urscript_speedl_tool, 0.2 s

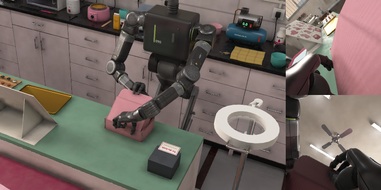R 22 1039 1601, -29 -14 -95, 6 -99 13, 0, tips 17 47 120, 24 59 125, 0 57 124, -10 43 56, -22 42 51. L -33 1149 1454, -16 99 6, 91 17 -38, 69, tips 12 -5 124, 22 -89 126, 7 -89 125, -10 -40 66, -22 -39 60. Camera 2005, 3 54 84, 100 -5 0

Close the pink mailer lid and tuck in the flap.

speedl(in_tool([-0.007, -0.045, 0.020, 0.12, -0.03, 0.00]), a=5) # right
rq_move(255) # right
set_thumb([-0.002, -0.005, 0.001]) # right
set_index([0.000, 0.000, 0.000]) # right
set_middle([0.001, 0.012, 0.006]) # right
set_ring([0.000, 0.000, 0.000]) # right
set_little([0.000, 0.000, 0.000]) # right
speedl(in_tool([0.005, -0.002, -0.002, 0.00, 0.00, 0.02]), a=5) # left
rq_move(67) # left
set_thumb([0.004, 0.005, -0.001]) # left
set_index([0.000, 0.000, 0.000]) # left
set_middle([0.000, 0.000, 0.000]) # left
set_ring([0.000, 0.000, 0.000]) # left
set_little([0.000, 0.000, 0.000]) # left
